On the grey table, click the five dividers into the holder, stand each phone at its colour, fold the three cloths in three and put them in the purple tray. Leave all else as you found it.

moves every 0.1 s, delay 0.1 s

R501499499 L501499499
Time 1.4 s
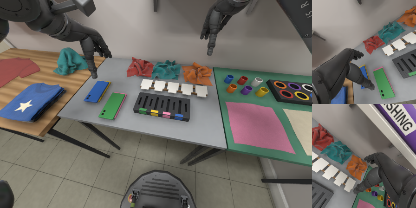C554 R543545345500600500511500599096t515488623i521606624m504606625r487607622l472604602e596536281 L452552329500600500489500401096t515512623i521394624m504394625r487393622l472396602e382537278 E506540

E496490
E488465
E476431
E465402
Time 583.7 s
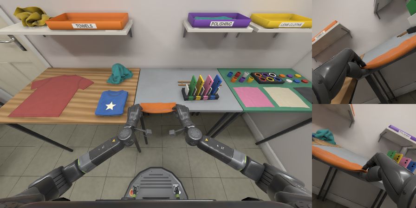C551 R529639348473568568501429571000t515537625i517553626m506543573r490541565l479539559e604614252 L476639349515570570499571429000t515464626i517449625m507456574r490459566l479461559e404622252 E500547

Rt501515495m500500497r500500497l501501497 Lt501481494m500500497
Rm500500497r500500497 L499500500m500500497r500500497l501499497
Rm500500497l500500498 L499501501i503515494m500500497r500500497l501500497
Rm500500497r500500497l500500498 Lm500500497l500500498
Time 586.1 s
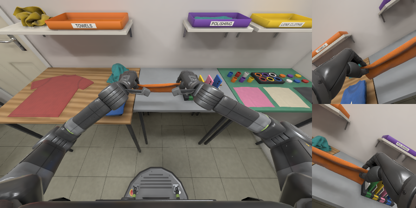C551 R529589354480584550501449586000t516536625i518552626m506545563r490543556l478542551e608587281 L475589354513585551499551414000t515464626i519450625m507455563r490457556l478458551e405601284 E500547

R499461497498501497500 L500460497498500501500
R500460497498502498500e491475519 L499461497498499501500
R500461496498502498500e492474518 L500461496498499500500
R500460496498501497500e490474517 L500460496498500500500
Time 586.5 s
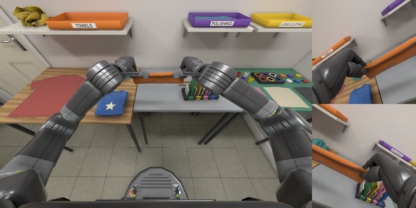C551 R529572353483586548501452588000t516536625i519552626m506545563r490543556l478542551e605578289 L475573353512587548499548413000t515464626i519450625m507455563r490457556l478458551e408591294 E500547

R499461497498501497500e489475516 L500461497497500501500
R499463497498501498500e489474514 L499463497
R499466497498502498500 L499467497498500500500
R500471497 L500471497
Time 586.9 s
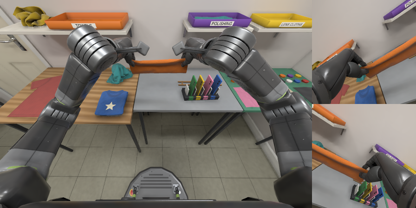C551 R529556351487588545501455589000t516536625i519552626m506545563r490543556l478542551e601567296 L475557352511589545499545411000t515464626i519450625m507455563r490457556l478458551e413580302 E500547

R500477498499501499500 L500477497499500500500
R500485498 L500485498
L500492499
R500498499
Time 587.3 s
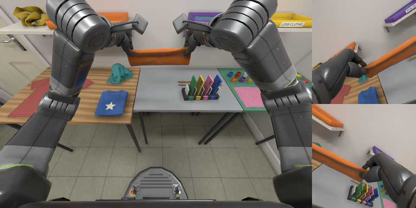C551 R529547351490589544502456590000t516536625i519552626m506545563r490543556l478542551e598560299 L476547351511589543499544410000t515464626i519450625m507455563r490457556l478458551e417572305 E500547

R500499499
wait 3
R500499498 L499499498
hold
hold
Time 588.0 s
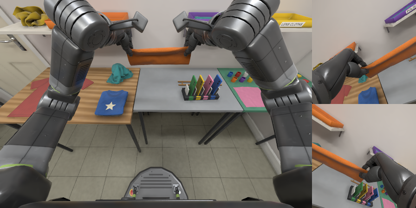C551 R529546350490589544502456590000t516536625i519552626m506545563r490543556l478542551e598560299 L475546351511589544499544410000t515464626i519450625m507455563r490457556l478458551e417572305 E500547

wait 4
R500498499 L499498498
R500494498e497499501 L499494498e503497500
R499487497e493497501 L500487498e506492498
R500480498e491492499 L500480498e508487496
R500474498e491487498 L499474497e508482496
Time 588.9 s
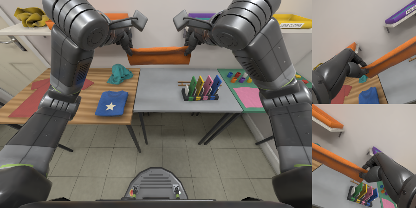C551 R529546351489589544501456590000t516536625i519552626m506545563r490543556l478542551e595561300 L475546352512589543499544410000t515464626i519450625m507455563r490457556l478458551e419572306 E500547

R500471498e490484500 L500472498e509479497
R500475499e492484499 L500475500e507480497
R500479500e494485498 L500479500e505482496
R500481500e495486498 L499480499e504483496
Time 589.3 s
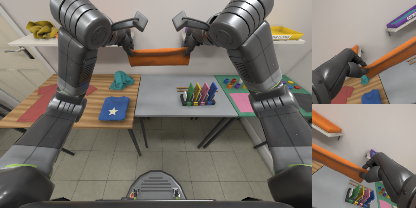C549 R529545355490589544501456590000t516536625i519552626m506545563r490543556l478542551e592565303 L476545356511589543499544410000t515464626i519450625m507455563r490457556l478458551e422574308 E500547

R499480499e495485498 L499479499e504483497
R499480499e495485498 L499480499e504484497
R500479499e495485499 L500480499e504483497
R500478499e494485499 L500479499e505482498
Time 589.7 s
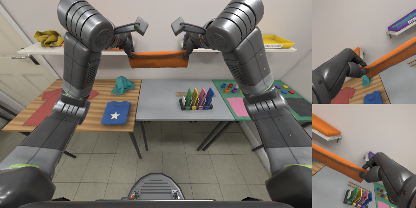C548 R529546357490589544501456590000t516536625i519552626m506545563r490543556l478542551e590568305 L475546358511589543499544410000t515464626i519450625m507455563r490457556l478458551e423577309 E500547

R500480499e494486500 L500480499e505483498
R500481499e493488500 L499481499e506485499
R500484499e493491500 L499484499e506488498
R500490499e493497499 L500490499e506494497
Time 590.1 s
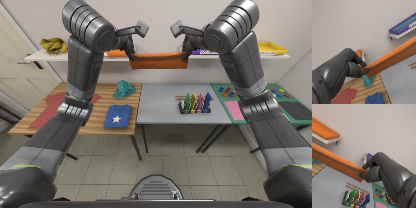C547 R529546358490589544501456590000t516536625i519552626m506545563r490543556l478542551e588571306 L475547359511589543499544410000t515464626i519450625m507455563r490457556l478458551e425578310 E500547

Re495501499 Le504499498
R500499499500500499500
hold
hold
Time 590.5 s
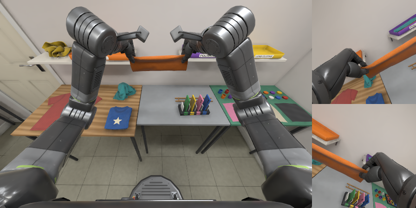C547 R529549359490589544501456590000t516536625i519552626m506545563r490543556l478542551e586575306 L476549359512589543499544410000t515464626i519450625m507455563r490457556l478458551e427582309 E500547

hold
L499499499
B505500500
B516500500
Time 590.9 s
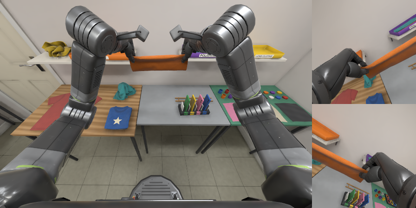C547 R529548359490589544501456590000t516536625i519552626m506545563r490543556l478542551e586574306 L475549359512589544499544410000t515464626i519450625m507455563r490457556l478458551e427581309 E500547

B529499499
B540499499
B544499499
B543499499
